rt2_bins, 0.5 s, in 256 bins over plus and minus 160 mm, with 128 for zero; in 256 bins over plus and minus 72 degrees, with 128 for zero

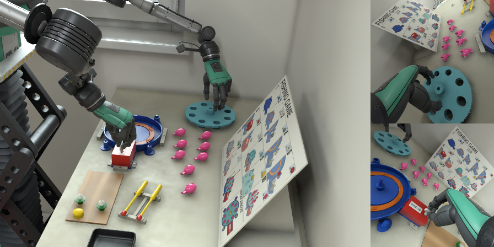R 311 -1 857, 5 0 -100, 99 11 5, 0, tips 15 40 124, 22 54 125, 7 53 125, -10 42 56, -22 42 51. L 535 334 841, 1 0 -100, -54 84 0, 63, tips 15 -8 124, 24 -86 125, 7 -86 125, -10 -40 66, -21 -39 59. Base. Camera 597 -1025 1549, -9 86 -51, 99 14 5

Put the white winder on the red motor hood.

0 129 128 127 128 128 128 255 128 128 128 128 128 128 128 128 128 128 128 128 128 128 128 128 128 128 128 128 128 87 128 128 128 128 128 128 128 128 128 128 128 128 128 128 128 128 128 128
